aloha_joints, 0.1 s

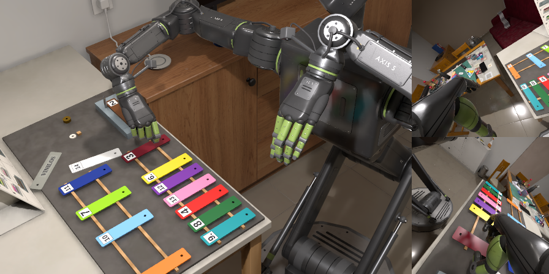R joints 109 96 -113 101 122 -76 -77, 330 -426 890, -1 -1 -100, 22 97 -2, 30, tips 16 16 107, 16 79 107, 6 44 74, -10 41 66, -21 39 59. L joints 131 36 -79 115 99 -101 80, 366 92 1191, 0 0 -100, -100 0 0, 96, tips 15 12 123, 21 -106 124, 4 -106 125, -13 -107 122, -28 -104 102. Torso joints 362. Base. Camera 1088 570 1945, -53 -54 -65, -67 74 -6
[2.284, 0.622, -1.373, 2.002, 1.722, -1.763, 1.401, 1.00, 0.015, 0.012, 0.123, 0.021, -0.106, 0.124, 0.004, -0.106, 0.125, -0.013, -0.107, 0.122, -0.028, -0.104, 0.102, 1.902, 1.670, -1.973, 1.763, 2.137, -1.335, -1.337, 0.32, 0.016, 0.016, 0.107, 0.016, 0.079, 0.107, 0.006, 0.044, 0.074, -0.010, 0.041, 0.066, -0.021, 0.039, 0.059, 0.362, 0.000, 0.000, 0.000]

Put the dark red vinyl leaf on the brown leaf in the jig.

[2.284, 0.622, -1.373, 2.002, 1.723, -1.763, 1.401, 1.00, 0.015, 0.012, 0.123, 0.021, -0.106, 0.124, 0.004, -0.106, 0.125, -0.013, -0.107, 0.122, -0.028, -0.104, 0.102, 1.895, 1.658, -1.980, 1.758, 2.147, -1.335, -1.366, 0.31, 0.016, 0.016, 0.107, 0.016, 0.079, 0.107, 0.006, 0.043, 0.074, -0.010, 0.041, 0.065, -0.021, 0.039, 0.059, 0.362, 0.000, 0.000, 0.000]
